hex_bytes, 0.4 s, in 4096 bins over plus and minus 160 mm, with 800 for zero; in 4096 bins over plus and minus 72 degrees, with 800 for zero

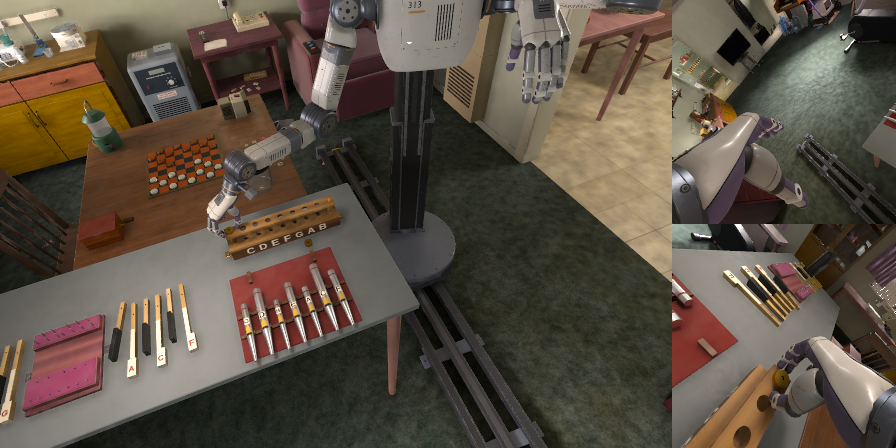R -427 906 828, 0 100 1, -84 1 -54, 36, tips 15 21 124, 24 72 125, 6 72 125, -10 40 64, -22 39 57. L 308 400 696, 0 100 0, -1 0 100, 96, tips 15 12 123, 21 -106 124, 4 -106 125, -13 -107 122, -28 -104 102. Base. Camera 1816, -7 74 67, 100 10 0

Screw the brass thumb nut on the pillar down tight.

7FB7F780080B7FC2CFA078008008008008008008008008008008008007FD7FE813800800800800800800000800800800800800800800800800800800800800800800800800800
